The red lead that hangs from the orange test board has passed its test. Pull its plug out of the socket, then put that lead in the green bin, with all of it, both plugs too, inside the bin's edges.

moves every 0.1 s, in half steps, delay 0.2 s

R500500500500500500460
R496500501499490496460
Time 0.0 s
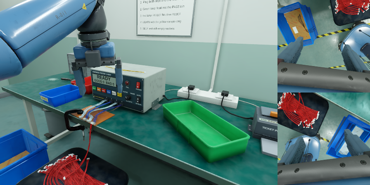C520 R472538363504599512600495505094e438506287 L359513391503599512552509415094e340481311

R491502505497476491460
R485506512496450482460
R477508519493424475467
R472508523486410469500
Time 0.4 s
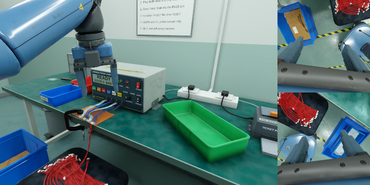C520 R470539364509599511596488526063e437506287 L359513392503599512552509415094e340481311

R471510526483404466500
R471510526479402467500
R473510525477402468500
R473508525475404467500
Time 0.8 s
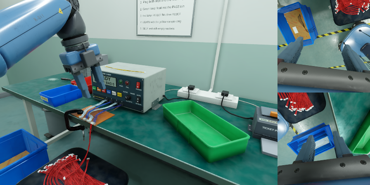C520 R463541370527595512541477588044e434506287 L359513392503599512552509415094e340481311

R473508525470404466500
R471508526468406465500
R473508525467408463500
R473510525463408464500
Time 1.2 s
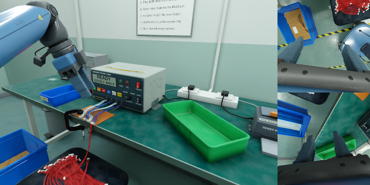C520 R458543375541590515476495597044e431506288 L359513392503599512552509415094e340481311

R475510524461408463500
R476510526460410461500
R476512528459414460500
R478514527457414458500
